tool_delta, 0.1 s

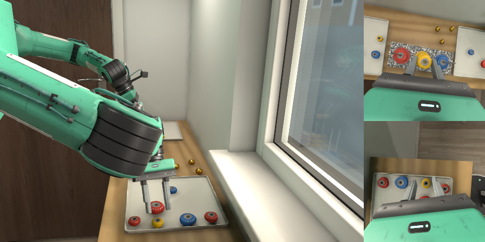R -52 455 682, 17 87 -47, -93 -1 -36, 41. L -142 342 1109, 50 87 5, 10 -1 -99, 38. Base. Camera 516, 1 30 95, 100 -2 0

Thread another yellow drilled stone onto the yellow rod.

R493500511500500500500 L505500509500500500490 B500500500
